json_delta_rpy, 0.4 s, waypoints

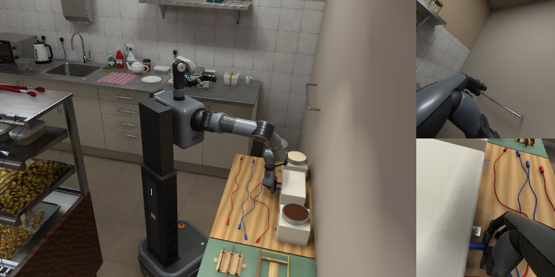R 389 -475 33, 51 -12 -85, -85 -19 -49, 0, tips 16 38 107, 25 55 110, 6 45 63, -14 43 57. L 546 274 443, 30 -93 -22, -89 -19 -43, 96, tips 17 13 122, 29 -106 123, 6 -107 125, -18 -107 121. Base. Camera -1001 -1312 1254, 61 62 -49, 73 -68 3

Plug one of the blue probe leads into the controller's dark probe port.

{"right": {"position": {"x": 4.5, "y": -6.9, "z": 0.0}, "rotation": {"roll": -0.3, "pitch": -0.4, "yaw": 0.2}, "grip": 0.01, "thumb": {"thumb_x": 2.3, "thumb_y": 4.5, "thumb_z": -1.5}, "index": {"index_x": -0.1, "index_y": -8.7, "index_z": -4.5}, "middle": {"middle_x": 0.0, "middle_y": 0.0, "middle_z": 0.7}, "ring": {"ring_x": 0.2, "ring_y": -0.7, "ring_z": 0.8}}, "left": {"position": {"x": 1.4, "y": -2.7, "z": -1.3}, "rotation": {"roll": 0.2, "pitch": 0.1, "yaw": 0.0}}, "base": {"forward": 0.2, "left": 0.0, "turn_left": 0.0}}
